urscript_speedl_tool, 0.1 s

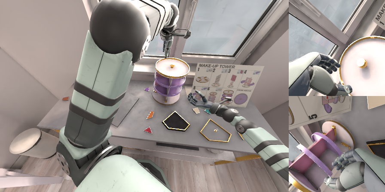R 296 433 383, -59 -46 67, -36 89 29, 29, tips 13 19 104, 18 60 105, 3 61 105, -10 62 103. L 125 259 525, -1 100 -3, -28 -3 -96, 46, tips 13 -10 105, 18 -69 106, 4 -68 106, -10 -72 102. Base. Head 34 50. Camera 621, 0 77 64, 100 0 0

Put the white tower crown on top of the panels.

speedl(in_tool([0.000, 0.000, 0.000, 0.00, 0.00, 0.00]), a=5) # right
rq_move(162) # right
set_thumb([0.000, 0.000, 0.000]) # right
set_index([0.000, 0.000, 0.000]) # right
set_middle([0.000, 0.000, 0.000]) # right
set_ring([0.000, 0.000, 0.000]) # right
speedl(in_tool([-0.043, 0.023, -0.028, 0.01, 0.00, 0.04]), a=5) # left
rq_move(109) # left
set_thumb([0.000, 0.000, 0.000]) # left
set_index([0.000, 0.000, 0.000]) # left
set_middle([0.000, 0.000, 0.000]) # left
set_ring([0.000, 0.000, 0.000]) # left
set_base([0.000, 0.000, 0.00])
set_head([0.00, 0.00])
